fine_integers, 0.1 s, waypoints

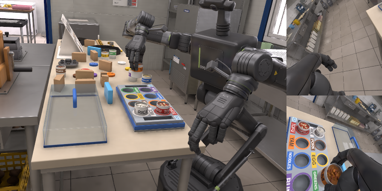R 458 -129 154, -1 0 -100, 83 55 -1, 44, tips 15 16 124, 24 75 126, 6 75 125, -11 42 56, -22 42 51. L 638 450 124, 0 0 -100, -100 -4 0, 60, tips 16 -9 125, 24 -84 126, 7 -84 126, -10 -40 66, -21 -40 59. Base. Camera 1100 784 457, -56 -74 -37, -81 58 8
45758,-12857,15364,-14819,-27636,81,4410,1520,1574,12446,2416,7461,12553,630,7508,12549,-1051,4219,5617,-2213,4165,5086,63753,44989,12377,22631,-21759,3,6002,1558,-905,12457,2353,-8386,12559,669,-8428,12577,-973,-3995,6567,-2102,-3963,5919,0,0,0

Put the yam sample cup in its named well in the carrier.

46130,-4557,15392,-17331,-26221,0,2954,1720,4233,11849,2288,6133,12222,585,6171,12135,-1072,4241,5603,-2152,4185,5142,63767,45097,12345,22594,-21818,-51,6040,1554,-917,12458,2444,-8417,12557,665,-8447,12580,-976,-3987,6559,-2076,-3960,5921,-4,-24,-4
